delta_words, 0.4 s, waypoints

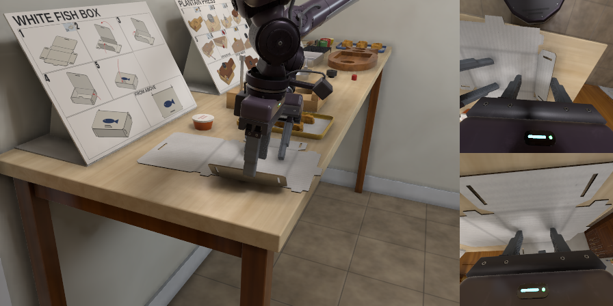R 77 325 757, -21 76 -61, 95 0 -31, 57. L 51 297 650, -8 100 5, -33 3 -94, 61. Base. Camera 342, 1 40 92, 100 -2 0

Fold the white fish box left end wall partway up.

R right 2 down 7 near 1 tipaway 0 open 1 L right 7 away 15 tipaway 6 tipleft 8 close 31 B500500500
